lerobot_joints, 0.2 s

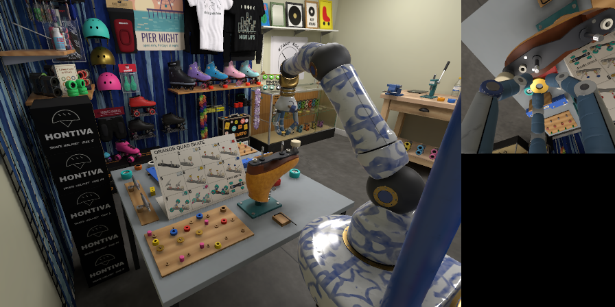R joints -8 36 -38 74 22 78 -62, 569 -137 1099, 0 1 -100, 85 53 0, 21, tips 0 -17 147, 16 11 147, -17 10 146. Torso joints 570. Base. Camera -149 567 1424, 78 -48 -40, -52 -85 0
{"j1.pos": -7.9, "j2.pos": 35.7, "j3.pos": -38.1, "j4.pos": 73.9, "j5.pos": 22.1, "j6.pos": 77.9, "j7.pos": -61.6, "grip.pos": 15, "thumb_x.pos": 0.0, "thumb_y.pos": -16.8, "thumb_z.pos": 147.4, "index_x.pos": 15.7, "index_y.pos": 10.7, "index_z.pos": 146.6, "middle_x.pos": -16.9, "middle_y.pos": 9.6, "middle_z.pos": 146.3, "t1.pos": 570.2, "forward.pos": 0.0, "left.pos": 0.0, "turn_left.pos": 0.0}

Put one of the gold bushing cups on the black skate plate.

{"j1.pos": -7.8, "j2.pos": 36.4, "j3.pos": -38.0, "j4.pos": 74.5, "j5.pos": 22.1, "j6.pos": 76.8, "j7.pos": -61.1, "grip.pos": 4, "thumb_x.pos": 0.0, "thumb_y.pos": -8.0, "thumb_z.pos": 143.5, "index_x.pos": 6.3, "index_y.pos": 5.1, "index_z.pos": 141.9, "middle_x.pos": -8.0, "middle_y.pos": 4.9, "middle_z.pos": 142.6, "t1.pos": 570.3, "forward.pos": 0.0, "left.pos": 0.0, "turn_left.pos": 0.0}
